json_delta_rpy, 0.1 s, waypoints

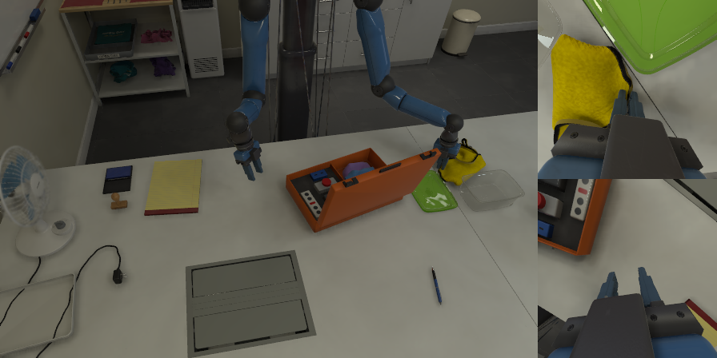R 486 -286 160, 22 22 -95, 71 -70 0, 39. L 440 539 15, 9 9 -99, -71 -69 -13, 9. Base. Camera 1446 -389 1182, -67 11 -74, 16 99 0

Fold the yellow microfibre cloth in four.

{"right": {"position": {"x": 1.2, "y": 0.5, "z": 0.3}}, "left": {"position": {"x": -1.4, "y": -1.3, "z": -3.6}, "rotation": {"roll": -0.4, "pitch": 0.2, "yaw": 0.6}, "grip": 0.08}, "base": {"forward": 0.0, "left": -0.7, "turn_left": 0.0}}
